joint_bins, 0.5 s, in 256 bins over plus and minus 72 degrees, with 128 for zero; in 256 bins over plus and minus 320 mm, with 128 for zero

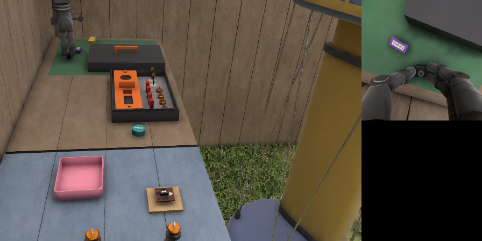R joints 78 64 -122 56 -50 18 5, 661 -879 828, -1 0 -100, 10 99 0, 25, tips 0 -26 176, 15 22 178, -15 22 178. Torso joints 910. Base. Camera 1038 614 1412, -48 -71 -52, -85 52 7

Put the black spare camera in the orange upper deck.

135 133 129 136 123 123 126 15 128 129 128 128 127 127 128 126 128 128 128 128 128
